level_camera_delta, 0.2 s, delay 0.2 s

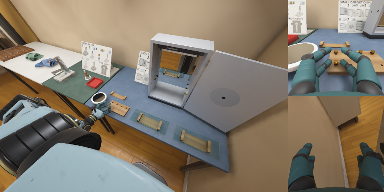R 145 863 -308, -25 40 -88, -77 46 43, 112, tips 19 -66 131, 19 66 131, -19 66 131, -19 -66 131. L -290 627 445, 42 17 89, 90 0 -43, 22, tips 19 19 131, 19 -19 131, -19 -19 131, -19 18 131. Base. Camera 1479, 0 76 65, 100 0 0

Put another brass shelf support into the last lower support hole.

R500500500i500500500m500500500 L502501500500500500501t500500500i500501500m500500500r500500500 B500500500
